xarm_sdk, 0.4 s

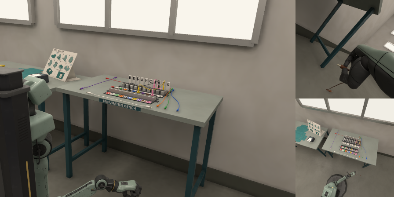R 410 -414 350, 22 -45 -87, 50 -71 49, 0, tips 23 42 128, 25 66 130, 8 54 76, -13 52 68. Base. Camera -741 -833 1400, 90 31 -31, 34 -94 7
arm.set_servo_cartesian([410.4, -414.5, 350.1, 150.3, 4.0, 32.6])
arm.set_gripper_position(0)
arm.move_thumb(22.7, 42.2, 127.8)
arm.move_index(24.7, 66.1, 130.5)
arm.move_middle(7.9, 54.3, 75.7)
arm.move_ring(-13.4, 52.1, 67.5)
base.move(0.0, 0.0, 0.0)

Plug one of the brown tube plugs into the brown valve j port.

arm.set_servo_cartesian([414.2, -400.8, 438.5, 142.9, 16.0, 47.7])
arm.move_thumb(25.0, 57.8, 119.9)
arm.move_index(28.1, 50.9, 120.6)
arm.move_middle(8.0, 53.5, 76.2)
arm.move_ring(-13.4, 52.1, 67.6)
base.move(0.1, 0.0, 0.0)
